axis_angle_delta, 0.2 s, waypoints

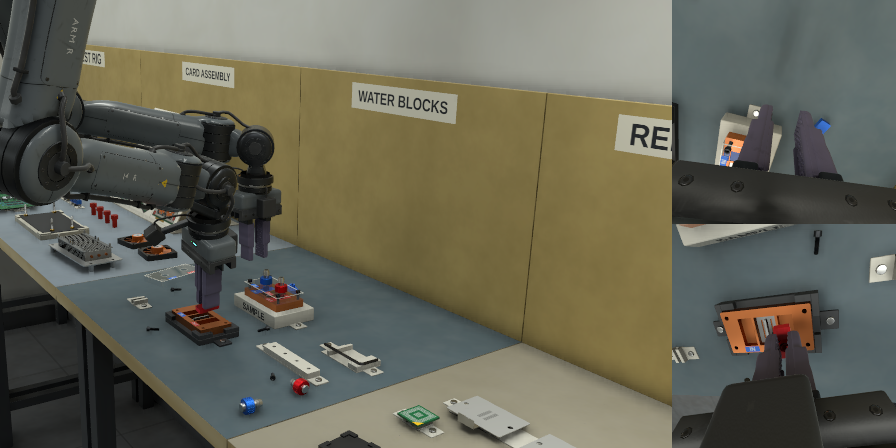R 286 -21 67, 8 18 -98, 2 -98 -18, 10. L 465 126 81, 0 1 -100, 100 10 0, 24. Base. Camera -278 -1084 505, 59 76 -25, 79 -61 3

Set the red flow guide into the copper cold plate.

right position: 0.0 0.1 -0.9; rotation: 0.46 -0.08 -0.88 1.4; gripper: 0.0
left position: 1.8 -1.1 -0.2; rotation: -0.07 0.00 -1.00 7.5
base: 0.0 0.0 0.0
